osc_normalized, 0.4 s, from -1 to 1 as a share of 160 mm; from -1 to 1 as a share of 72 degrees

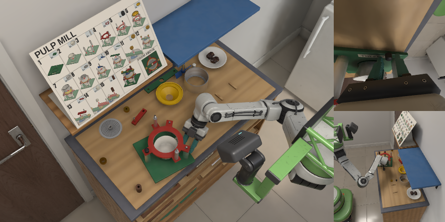R 743 105 45, -14 56 -82, -97 -24 0, 34. Base. Camera 341 601 1359, 39 -36 -85, -68 -74 0

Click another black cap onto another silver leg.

[0.000, 0.002, -0.004, 0.003, -0.002, 0.000, 1.00, 0.000, 0.000, 0.000]
